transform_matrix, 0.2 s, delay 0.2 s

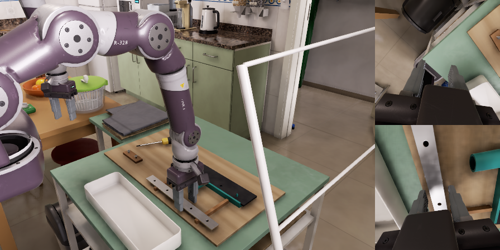R 463 -189 34, -1 0 -100, 100 0 -1, 42. L 329 294 185, 0 0 -100, 60 -80 0, 46. Base. Camera 21 -712 616, 59 68 -44, 75 -66 -1
right matrix: -0.003 1.000 -0.007 0.463 1.000 0.003 0.003 -0.189 0.003 -0.007 -1.000 0.034; gripper: 0.042
left matrix: 0.802 0.598 -0.003 0.329 0.598 -0.802 -0.002 0.294 -0.003 0.000 -1.000 0.185; gripper: 0.046
base: 0.000 0.000 0.000

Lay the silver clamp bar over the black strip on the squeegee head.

right matrix: -0.003 1.000 -0.005 0.463 1.000 0.003 0.003 -0.190 0.003 -0.005 -1.000 0.034; gripper: 0.002
left matrix: 0.802 0.598 -0.003 0.329 0.598 -0.802 -0.003 0.294 -0.004 0.000 -1.000 0.185
